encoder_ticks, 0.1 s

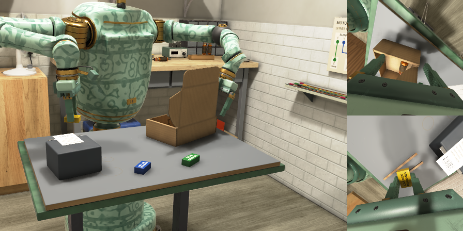R joints 84 107 -84 138 112 -91 20, 290 -419 116, 6 3 -100, 62 -78 1, 30. L joints 101 24 -104 81 139 -75 -25, 524 44 102, -17 -40 -90, 98 -9 -15, 103. Torso joints 277. Base. Camera 1217 -1135 453, -57 78 -27, 80 60 4
3001,3269,1088,3621,3326,1017,2275,30,3201,2324,860,2968,3626,1194,1765,103,277,0,0,2048

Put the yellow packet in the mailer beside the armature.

2989,3142,1136,3615,3344,966,2335,26,3200,2325,860,2968,3627,1194,1765,103,277,0,0,2048
